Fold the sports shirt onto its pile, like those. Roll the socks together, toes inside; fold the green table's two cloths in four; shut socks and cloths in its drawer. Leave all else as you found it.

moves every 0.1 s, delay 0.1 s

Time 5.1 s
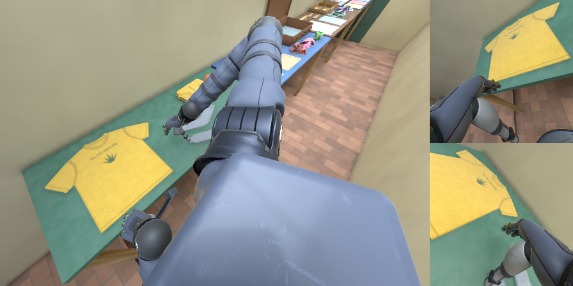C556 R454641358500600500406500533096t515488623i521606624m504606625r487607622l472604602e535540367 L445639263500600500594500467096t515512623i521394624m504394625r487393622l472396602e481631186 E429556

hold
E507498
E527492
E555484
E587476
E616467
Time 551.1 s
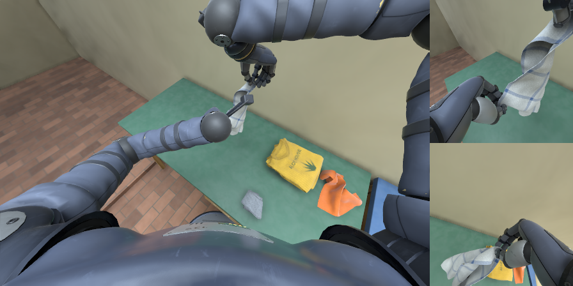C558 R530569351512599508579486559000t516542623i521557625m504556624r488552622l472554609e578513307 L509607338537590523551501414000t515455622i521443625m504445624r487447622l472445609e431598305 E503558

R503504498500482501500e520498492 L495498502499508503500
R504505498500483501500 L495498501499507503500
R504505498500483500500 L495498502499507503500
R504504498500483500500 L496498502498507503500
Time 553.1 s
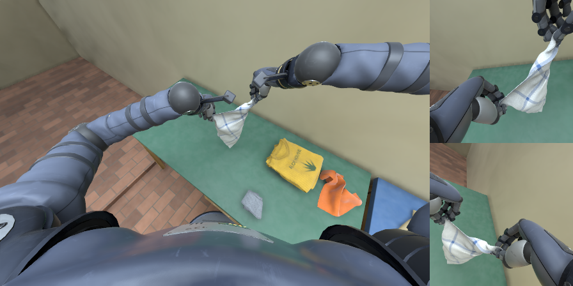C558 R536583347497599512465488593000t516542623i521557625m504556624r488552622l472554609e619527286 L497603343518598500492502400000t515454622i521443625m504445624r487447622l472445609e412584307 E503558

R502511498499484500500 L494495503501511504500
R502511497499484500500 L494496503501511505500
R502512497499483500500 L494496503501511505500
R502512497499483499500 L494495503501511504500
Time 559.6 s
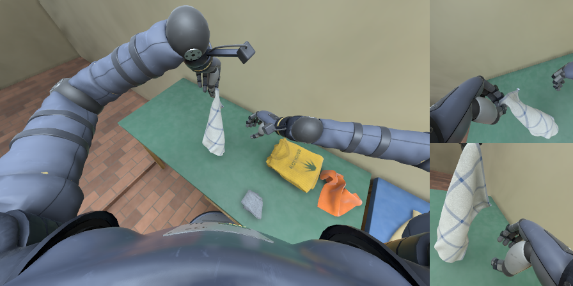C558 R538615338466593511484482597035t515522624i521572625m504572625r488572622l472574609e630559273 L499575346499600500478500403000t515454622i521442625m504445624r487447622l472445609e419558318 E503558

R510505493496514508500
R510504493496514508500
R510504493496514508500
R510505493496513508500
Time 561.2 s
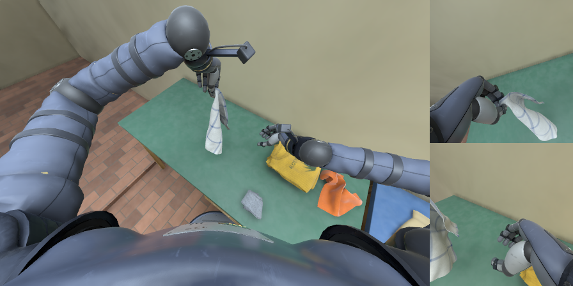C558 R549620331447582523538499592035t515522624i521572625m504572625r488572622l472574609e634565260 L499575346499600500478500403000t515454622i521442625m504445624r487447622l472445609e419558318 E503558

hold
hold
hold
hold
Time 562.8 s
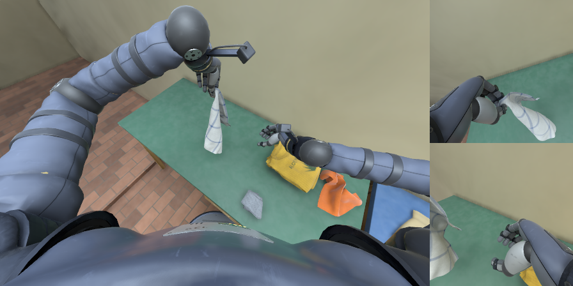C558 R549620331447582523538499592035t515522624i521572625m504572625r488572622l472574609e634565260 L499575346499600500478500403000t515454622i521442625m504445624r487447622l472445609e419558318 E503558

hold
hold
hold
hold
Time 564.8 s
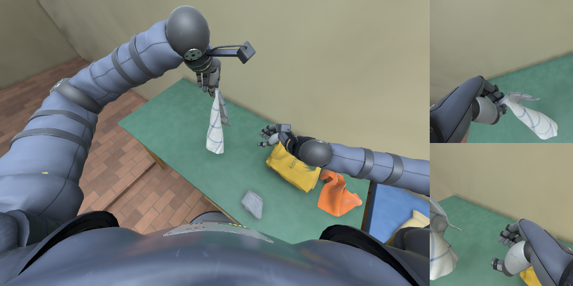C558 R549620331447582523538499592035t515522624i521572625m504572625r488572622l472574609e634565260 L499575346499600500478500403000t515454622i521442625m504445624r487447622l472445609e419558318 E503558

hold
hold
hold
hold
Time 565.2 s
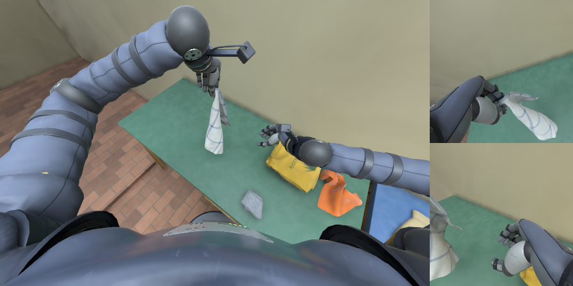C558 R549620331447582523538499592035t515522624i521572625m504572625r488572622l472574609e634565260 L499575346499600500478500403000t515454622i521442625m504445624r487447622l472445609e419558318 E503558

hold
hold
R491501512500496500500e495499514
R482503523500491500500m500499500
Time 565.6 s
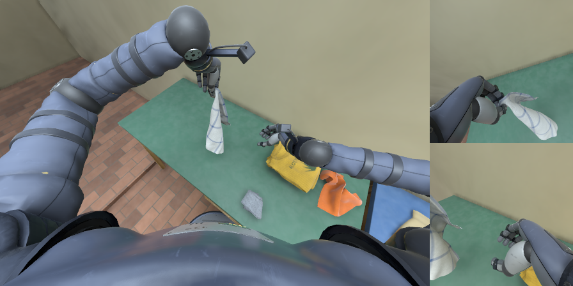C558 R548620331447582522538500593035t515522624i521572625m504572625r488572622l472574609e634565260 L499575346499600500478500403000t515454622i521442625m504445624r487447622l472445609e419558318 E503558

R478504529500488500500
R478505529499488500500t500501500i500499500
R479504528500488500500
R479503527500488500500t500502500r500499500l501500500 L500499499500500499500
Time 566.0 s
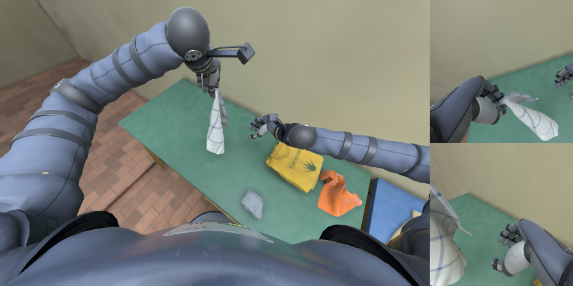C558 R539622343444582512522500598034t515522624i521571625m504571625r488572622l472574609e630566271 L499575346499600500478500403000t515454622i521442625m504445624r487447622l472445609e419558318 E503558

R480503527500489500500t500501500
R480503526501490500500
R481504516501493500500t500499500e485499521
R483503506e488501515
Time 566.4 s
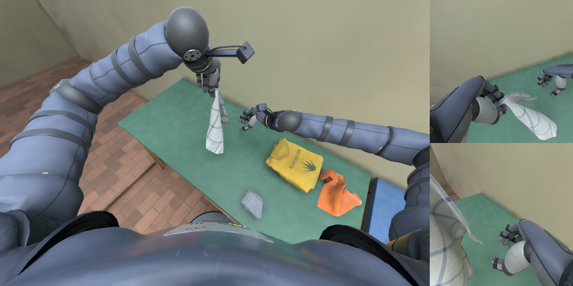C558 R530624354443582503506500600033t515523624i521571625m504571625r488571622l473574609e623566283 L499575346500600500478500402000t515454622i521442625m504445624r487447622l472445609e419559318 E503558

R484502501
R484501499
R484502500
R484502501
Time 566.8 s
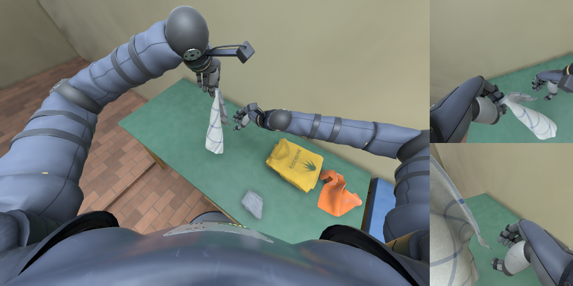C558 R523625354442582503505500600033t515523624i521571625m504571625r488571622l473574609e618567288 L499575346500600500478500403000t515454622i521442625m504445624r487447622l472445609e419558318 E503558

R484502501
R485502500
R491501500
R497500500
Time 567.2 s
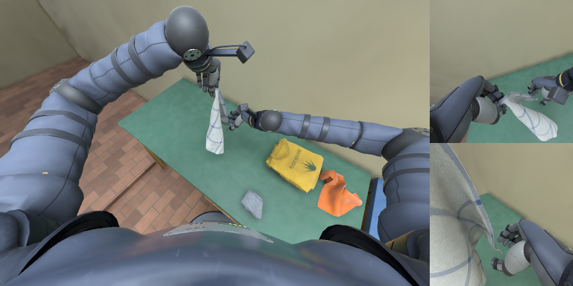C558 R517626354443582503505500600034t515523624i521571625m504571625r488571622l473574609e614570291 L499575346500600500478500403000t515454622i521442625m504445624r487447622l472445609e419558318 E503558

hold
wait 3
Rt500502500i500498500m500498500r500498500l500498500
Rt500505499
Rt500502500
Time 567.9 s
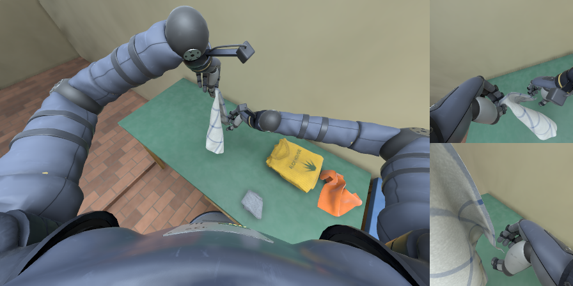C558 R516626355443582503505500600032t515523624i521570625m504570625r488570622l473573609e613571292 L499575346500600500478500403000t515454622i521442625m504445624r487447622l472445609e419558318 E503558

Rt500504499i500498499l500499500
Rt500501500i500498500m500497500r500498500l500497500
Rt500502500m500499500
Rt500500501m500498500
Rt500503500i500499500
Rt500501500i500498500m500497500r500498500l500498500
Rt500503500m500499500
R499500500i500498500m500497500r500497500l500498500
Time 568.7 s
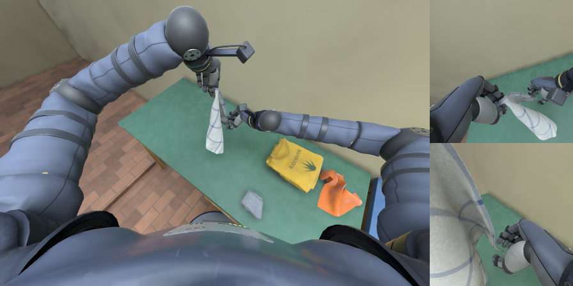C558 R516626355443582503505500600023t515528624i521566625m504566625r488567622l473568610e613571292 L499575346500600500478500403000t515454622i521442625m504445624r487447622l472445609e419558318 E503558

Rt500502500m500499500r500497500l500497500
Rt500507498i500496499m500497499
Rt500501500i500499500m500499500
Rt500505499i500497500m500498500r500497500l500497500
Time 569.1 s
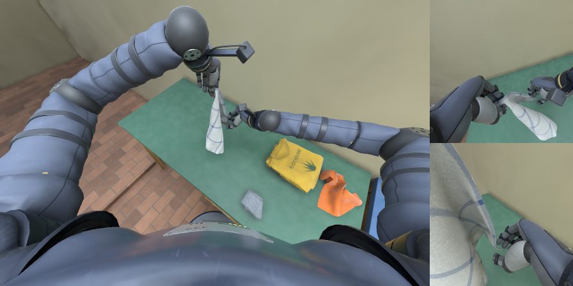C558 R516626355443582503505500600016t515533624i521563625m504564625r488563622l473565610e613571292 L499575346500600500478500403000t515454622i521442625m504445624r487447622l472445609e419558318 E503558

Rt500497501i500500501m500500501
Rt500503500i500498500m500499500r500498500
R499500499t500499501i500498500m500498500
Rt500503499i500497499m500498499r500498500l500498500
Rt500501500i500498500m500497500
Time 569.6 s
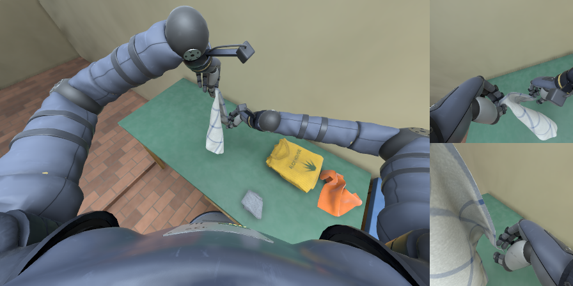C558 R516626355443582503505500600013t515534624i521561625m504562625r488561622l473563610e613571292 L499575346500600500478500403000t515454622i521442625m504445624r487447622l472445609e419558318 E503558

Rt500503500m500499500r500495500l500495500
Rt500507498i500497499m500498499
Rt500499500i500499500m500499500r500498500l500498500
Rt500504499i500497500m500498500r500497500l500497500
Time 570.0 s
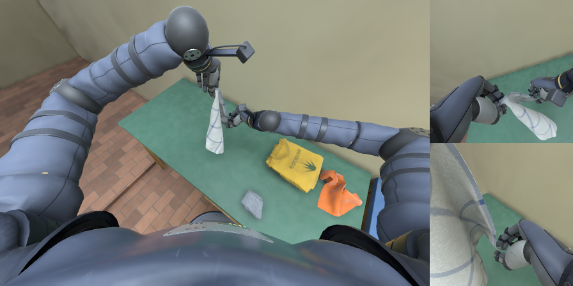C558 R516626355443582503505500600005t515538623i521558625m504560625r488556622l472558610e613571292 L499575346500600500478500403000t515454622i521442625m504445624r487447622l472445609e419558318 E503558

Rt500497501i500502501m500501501r500499500l500500499
Rt500504499i500498499m500499499l500499500
Rt500498501i500499500m500499500
Rt500503499i500496499m500498499r500498500l500498500
Rt501507498i500495499m500497500
Rt501511496i500493498m500497499l500498500
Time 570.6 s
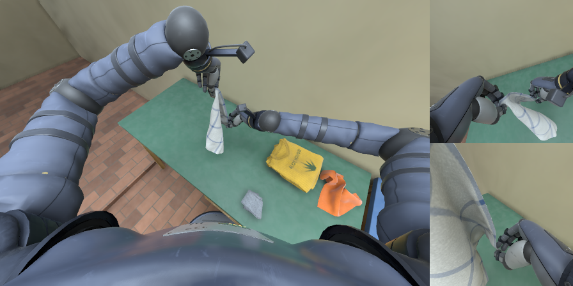C558 R516626355443582503505500600003t515539623i521556625m504558625r488554622l472556609e613571292 L499575346500600500478500403000t515454622i521442625m504445624r487447622l472445609e419558318 E503558

hold
R499500500t501508497m500498499r500499500l500499500
hold
hold
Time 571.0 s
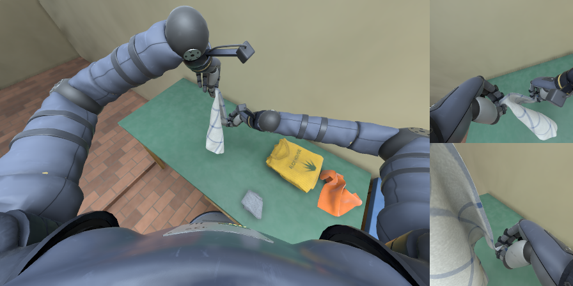C558 R516626355443582503505500600000t515543622i521555625m504555624r488553622l472555609e613571292 L499575346500600500478500403000t515454622i521442625m504445624r487447622l472445609e419558318 E503558

Rr500499500l500499500
Ri499494498
hold
hold
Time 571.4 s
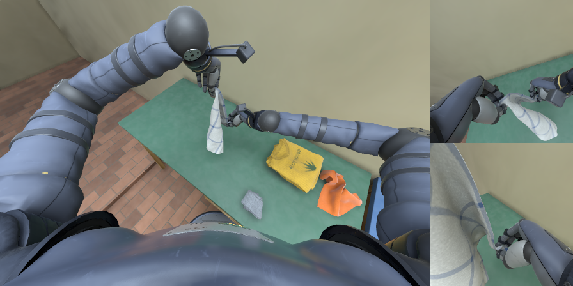C558 R516626355443582503505500600000t515543622i521555625m504555624r488552622l472554609e613571292 L499575346500600500478500403000t515454622i521442625m504445624r487447622l472445609e419558318 E503558

Rt502507498
R502499499500500499500 L499501500
R508495497500497495500m500499500 L494506500500501500500
R513491495500495492500m500498500 L489512500500503500500
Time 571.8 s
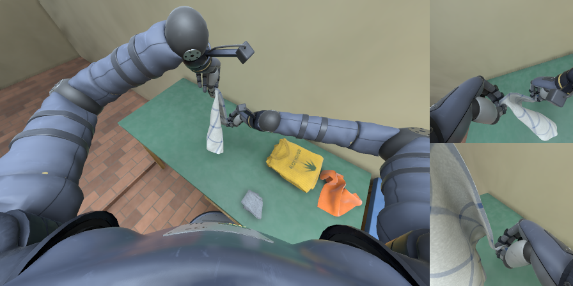C558 R516626354444583503504500600000t515544622i521555625m504555624r488552622l472553609e613571292 L498575346500600500478500403000t515454622i521442625m504445624r487447622l472445609e418559318 E503558

R515489495500494490500r500499500l500499500 L486515500500504500500
R516489494500494490500t502507497i500493497e506476500 L486515500500504500500
R516489494500494490500 L486514500500504500500
R516489494500494490500 L487514501500504500500
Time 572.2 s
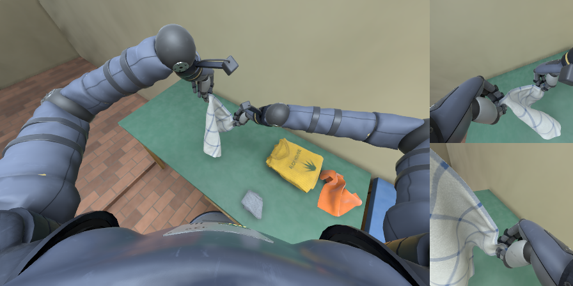C558 R524622352456590499496499600000t515544622i521555625m504554624r488551622l472553609e616562292 L493582346500600500472500404000t515454622i521443625m504445624r487447622l472445609e412563315 E503558

R516490495500494490500 L487514501500504500500
R514488495501494490500 L488514500500504500500
R510485494501494489500 L488515500500504500500
R504481493502493489500 L489515501500503500500
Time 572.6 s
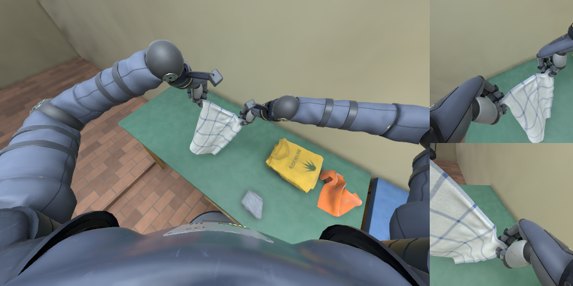C558 R530617350470595497487499599000t515544622i522555625m504554624r488551622l472552609e619555290 L488588346500600500466500406000t515454622i521443625m504445624r487447622l472445609e405566310 E503558

R501479493502493490500 L490514500500503500500
R501479494502493490500 L490514500500503500500
R502479494502493489500e496479504 L491515500500503500500
R502480494502493489500e495479504 L491515500500503500500
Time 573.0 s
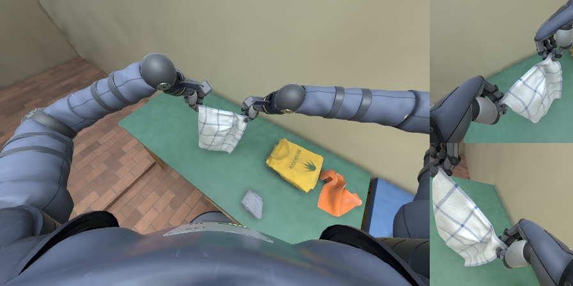C558 R532609347485599497477499597000t515544622i522555625m504554624r488551622l472552609e618548291 L483594347500600500462500407000t515454622i521443625m504445624r487447622l472445609e399569306 E503558

R502480493502493490500e498481501 L490514500500503500500
R501481494502493491500 L491513501500503500500
R500488497502496494500 L495507501
R500496499
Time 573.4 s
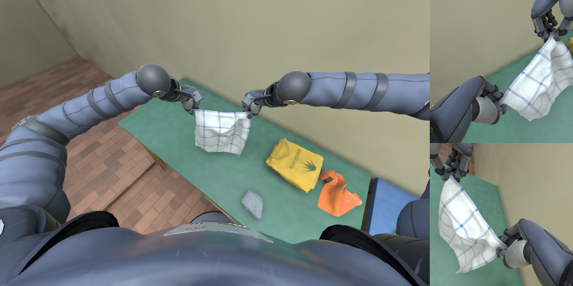C558 R533600345499600500467500594000t515544622i522555625m504554624r488551622l472552609e617539292 L480600347500600500458500409000t515454622i521443625m504445624r487447622l472445609e395572302 E503558

R501500500 L500500500
hold
hold
hold
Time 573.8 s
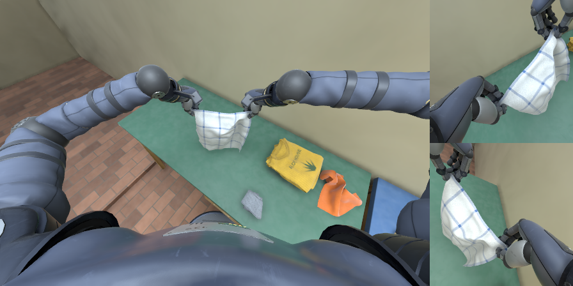C558 R533600344500600501467500594000t515544622i522555625m504554624r488551622l472552609e616539292 L479600347500600500458500409000t515454622i521443625m504445624r487447622l472445609e394572301 E503558

hold
hold
hold
R500499500 L500499499
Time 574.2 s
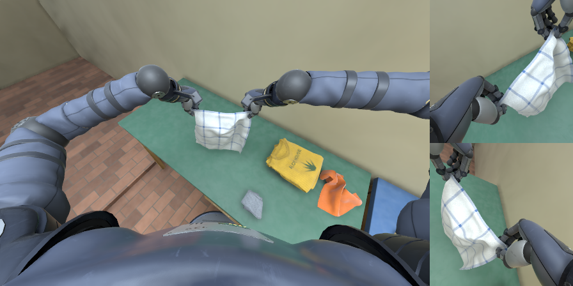C558 R533600344500600500467500594000t515544622i522555625m504554624r488551622l472552609e617539292 L479600347500600500458500409000t515454622i521443625m504445624r487447622l472445609e394572301 E503558

hold
L499500500
R499500500
hold
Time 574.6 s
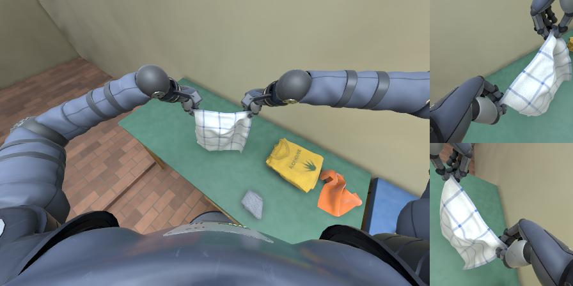C558 R533600344500600500467500594000t515544622i522555625m504554624r488551622l472552609e617539292 L479600347500600500458500409000t515454622i521443625m504445624r487447622l472445609e394572301 E503558

hold
hold
hold
hold
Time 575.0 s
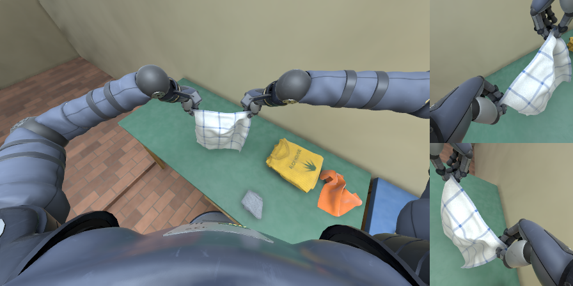C558 R533600344500600500467500594000t515544622i522555625m504554624r488551622l472552609e616539292 L479600347500600500458500409000t515454622i521443625m504445624r487447622l472445609e394572301 E503558

hold
hold
hold
hold
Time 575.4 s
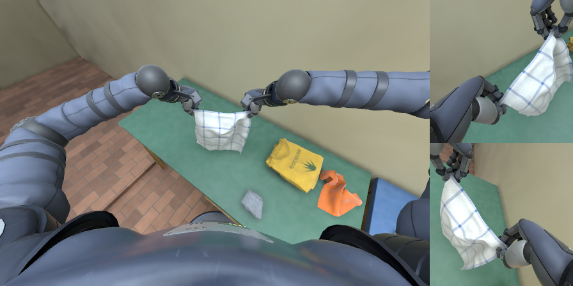C558 R533600344500600500467500594000t515544622i522555625m504554624r488551622l472552609e616539292 L479600347500600500458500409000t515454622i521443625m504445624r487447622l472445609e394572301 E503558

hold
hold
hold
hold
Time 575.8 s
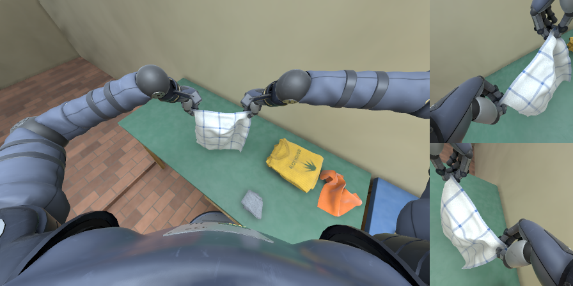C558 R533600344500600500467500594000t515544622i522555625m504554624r488551622l472552609e616539292 L479600347500600500458500409000t515454622i521443625m504445624r487447622l472445609e394572301 E503558

hold
hold
hold
hold
hold
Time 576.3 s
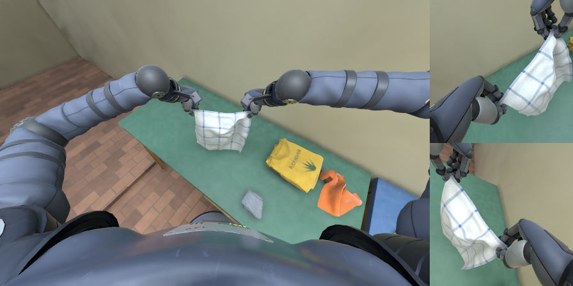C558 R533600344500600500467500594000t515544622i522555625m504554624r488551622l472552609e616539292 L479600347500600500458500409000t515454622i521443625m504445624r487447622l472445609e394572301 E503558

hold
R500500499 L500500498
R500503492 L500502491
R500505484 L499505484
R500507480 L498507480
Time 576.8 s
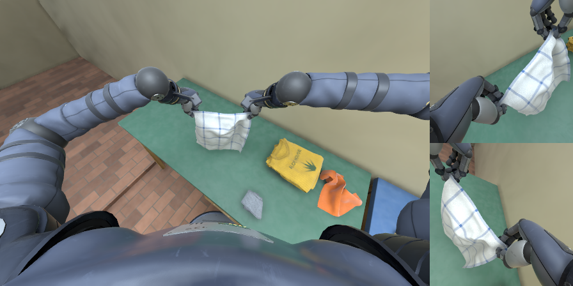C558 R533601342500600501467500594000t515544622i522555625m504554624r488551622l472552609e617539292 L479601344500600500458500409000t515454622i521443625m504445624r487447622l472445609e394572300 E503558

R499507479 L498506480
R499507480 L499507480
R499506481 L499507481e493500494
R499507481 L499507481
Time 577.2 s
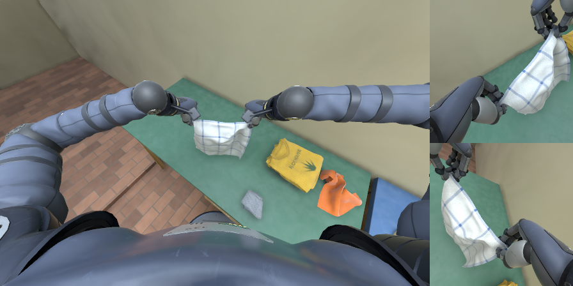C558 R533604334500600501467499595000t515544622i522555625m504554624r488551622l472552609e619541290 L478604336500600500458500409000t515454622i521443625m504445624r487447622l472445609e391574297 E503558

R500507480499500500500 L499506481
R500507480e501501498 L498507480
R500507480 L498507480
R499506480 L499507480
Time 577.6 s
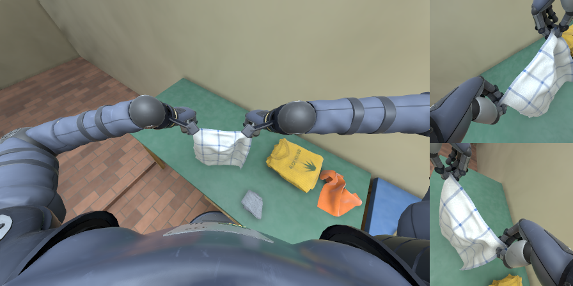C558 R533607326500600500467500594000t515544622i522555625m504554624r488551622l472552609e620543289 L478607328500600500458500409000t515454622i521443625m504445624r487447622l472445609e389575295 E503558

R499507482 L499507482
R499507488 L499507488
R500508495 L499508495
R500508498 L500508498
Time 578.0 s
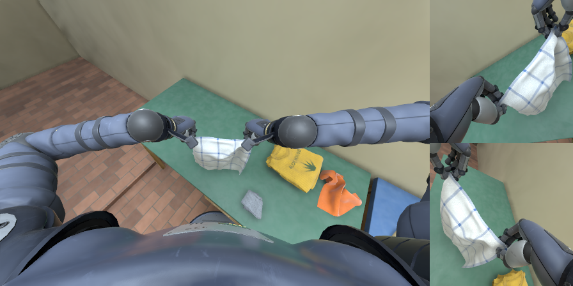C558 R533610319500600500467500595000t515544622i522555625m504554624r488551622l472552609e620545289 L477610322500600500458500409000t515454622i521443625m504445624r487447622l472445609e387577292 E503558

R500508498 L500508499
R500507498 L500508498
R500508499 L500508499
R500510504 L500509503
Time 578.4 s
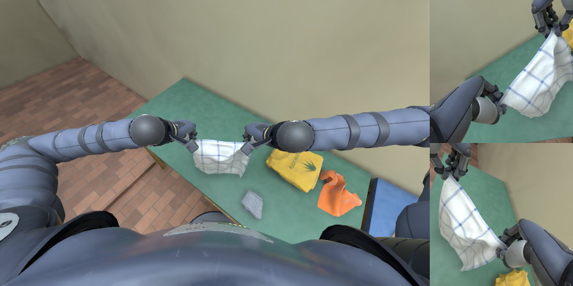C558 R533613318500600500467500594000t515544622i522555625m504554624r488551622l472552609e620547289 L477613321500600500458500409000t515454622i521443625m504445624r487447622l472445609e387578291 E503558

R500513509 L501512509
R500514512 L501514512
R501514512 L501514512
R501513512e498502503 L500513512
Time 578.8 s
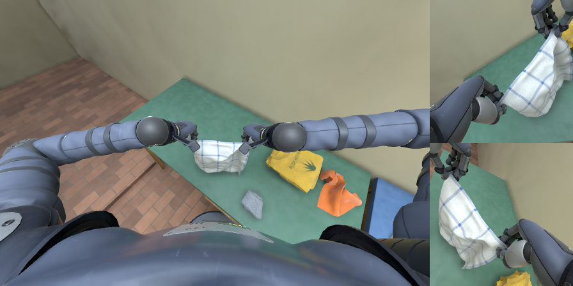C558 R533619322500600500467500594000t515544622i522555625m504554624r488551622l472552609e620550290 L478619325500600500458500409000t515454622i521443625m504445624r487447622l472445609e387580290 E503558

R501513511 L500513512
R500514514 L500514514
R500515517 L501515517
R501516519 L501516519
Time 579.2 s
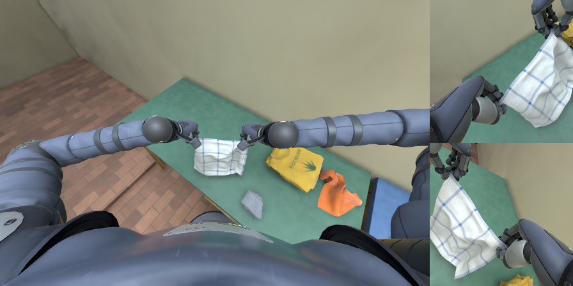C558 R533624328500600500467500594000t515544622i522555625m504554624r488551622l472552609e618552291 L478624331500600500458500409000t515454622i521443625m504445624r487447622l472445609e388582290 E503558

R502516519 L501516519e504502503
R502516519 L501516519
R501515519 L501515519
R501516519 L501516518
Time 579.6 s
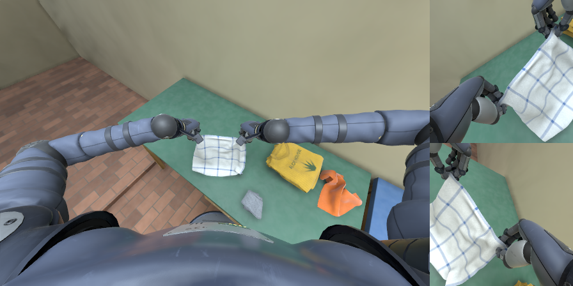C558 R533631336500600500467500594000t515544622i522555625m504554624r488551622l472552609e616555293 L478631339500600500458500409000t515454622i521443625m504445624r487447622l472445609e390584291 E503558

R501516519 L501516519
R501515519e493505506 L500515519
R501514519e492503507 L501514519
R501514520e491505507 L501514520
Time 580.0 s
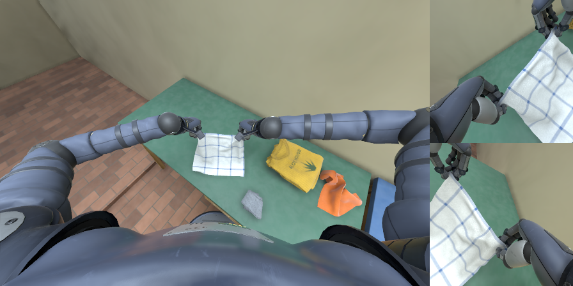C558 R534638344500600500467500594000t515544622i522555625m504554624r488551622l472552609e613558296 L478638347500600500458500409000t515454622i521443625m504445624r487447622l472445609e393586292 E503558

R501514521e491505507 L501514521
R501514521 L501514520
R501514520 L501514520
R501514520 L501514520
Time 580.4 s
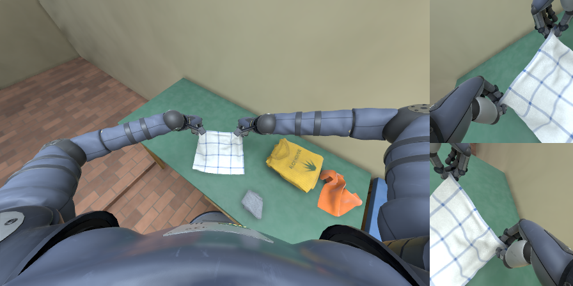C558 R534644353500600500467500594000t515544622i522555625m504554624r488551622l472552609e609560299 L479644356500600500458499409000t515454622i521443625m504445624r487447622l472445609e397588295 E503558

R501514520 L500514520
R501513519 L501513520
R501512519 L501512520
R501511519 L501511519
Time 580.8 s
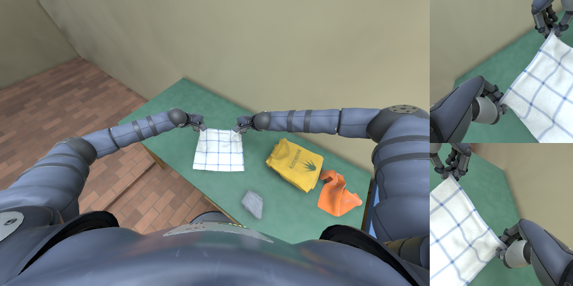C558 R535650362500600500467500594000t515544622i522555625m504554624r488551622l472552609e604563302 L479650364500600499458499409000t515454622i521443625m504445624r487447622l472445609e402589297 E503558

R501511519e487503507 L501511518e511500508
R501511518e487503507 L501511518
R501510519e486505507 L501511519
R501511519e486504507 L500511519
